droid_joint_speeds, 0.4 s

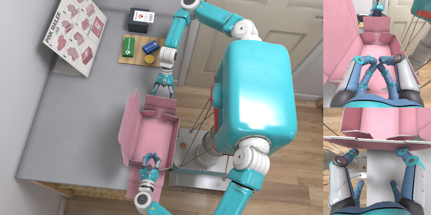R joints 59 54 -69 121 -100 51 -59, 363 -75 928, 2 58 -81, 70 -59 -41, 104, tips 0 -59 123, 59 0 123, 0 58 123, -58 0 123. L joints 30 71 -52 99 -26 57 -148, 378 232 947, -5 -96 -28, -71 -16 69, 9, tips 0 14 120, 9 0 118, 0 -9 118, -9 0 118. Torso joints 481. Base. Camera 365 531 2115, 0 -42 -91, -99 -10 5

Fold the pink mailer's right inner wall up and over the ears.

[0.00, 0.00, 0.00, 0.00, 0.00, 0.00, 0.00, 0.18, 0.000, 0.000, 0.000, 0.000, 0.000, 0.000, 0.000, 0.000, 0.000, 0.000, 0.000, 0.000, -0.03, -0.04, -0.01, -0.07, -0.01, 0.03, -0.05, 1.00, 0.000, -0.010, -0.003, -0.011, 0.000, -0.004, 0.000, 0.012, -0.006, 0.010, 0.000, -0.005, 0.000, 0.000, 0.000, 0.000]
